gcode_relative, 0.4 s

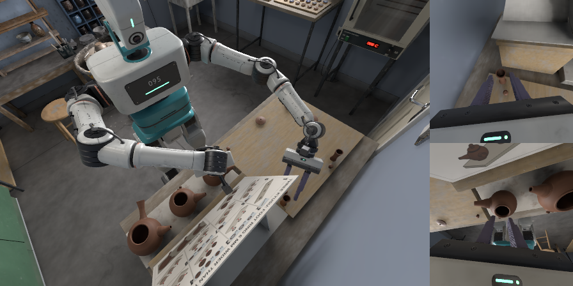R 444 10 149, -40 13 -90, -31 -95 0, 36. L 698 185 83, 32 -63 -70, -89 -46 0, 47. Base. Camera 758 -133 836, -48 27 -84, 60 80 -9

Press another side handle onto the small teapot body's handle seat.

T2 G91 G1 X5.7 Y-12.1 Z-31.6 A0.5 B0.0 C-0.1 S46.7
